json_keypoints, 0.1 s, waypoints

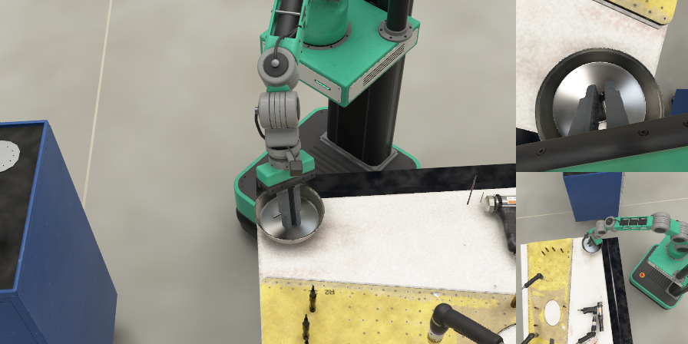R 572 351 31, 21 29 -93, 95 -30 12, 11. Camera 1230 951 1336, -43 -45 -79, -68 73 -5
{"arm": {"points": [546.1, 316.2, 142.9, 557.3, 355.9, 29.2, 586.3, 346.6, 32.9]}}

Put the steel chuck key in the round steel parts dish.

{"arm": {"points": [545.7, 316.3, 143.4, 547.0, 358.7, 28.2, 596.0, 343.3, 34.7]}}
